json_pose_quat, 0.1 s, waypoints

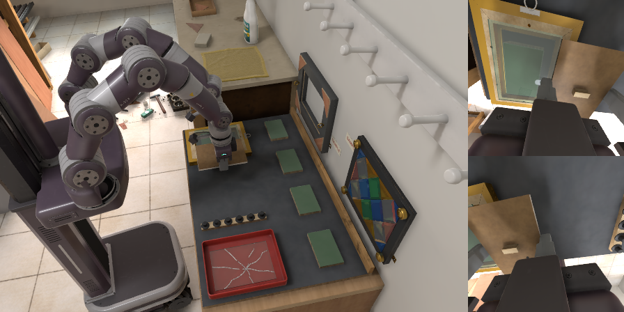R 452 -137 83, -1 3 -100, -16 -99 -2, 0. L 474 -1 82, -1 -3 -100, -16 -99 4, 0. Base. Camera 261 -909 923, 20 68 -71, 94 -33 -5
{"right": {"position": [0.452, -0.137, 0.083], "rotation": [0.012, -0.997, 0.080, 0.005], "gripper": 0.000}, "left": {"position": [0.474, -0.001, 0.082], "rotation": [0.017, 0.997, -0.079, -0.004], "gripper": 0.000}, "base": [0.000, 0.000, 0.000]}

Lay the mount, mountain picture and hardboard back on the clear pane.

{"right": {"position": [0.466, -0.070, 0.085], "rotation": [0.021, -0.997, 0.081, 0.000]}, "left": {"position": [0.487, 0.058, 0.084], "rotation": [0.018, 0.997, -0.082, -0.003]}, "base": [0.000, 0.001, 0.001]}
